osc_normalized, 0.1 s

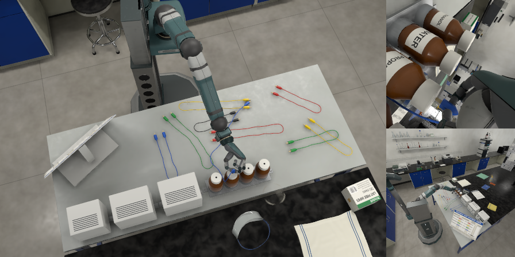R 310 -795 187, -31 -90 -30, 95 -31 -6, 2, tips 20 34 106, 18 57 108, 7 45 62. Base. Camera 134 -1345 1943, 1 41 -91, 100 -8 -3

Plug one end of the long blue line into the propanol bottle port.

[0.000, 0.002, -0.012, 0.000, 0.000, 0.000, 0.99, 0.000, 0.000, 0.000, 0.000, 0.000, 0.000, 0.000, 0.000, 0.000, 0.000, 0.000, 0.000]
